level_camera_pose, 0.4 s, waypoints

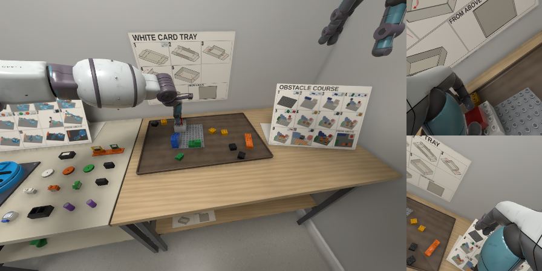R 310 37 346, 0 100 0, 3 0 100, 119, tips 21 -14 152, 30 130 154, 6 130 155. L -136 434 626, 1 100 -3, 8 -3 -100, 13, tips 25 -34 134, 26 -80 135, 8 -55 79. Base. Head 2 41. Camera 504, 0 66 75, 100 0 0
R577509336500600500503500600119t500500500i500500500m500500500 L466609407501600497508497400013t500500500i500500500m500500500 B500500500 E500500

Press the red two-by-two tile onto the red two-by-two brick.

L466608407501600497508497400023t500508500i499491500m500500504 B500501500
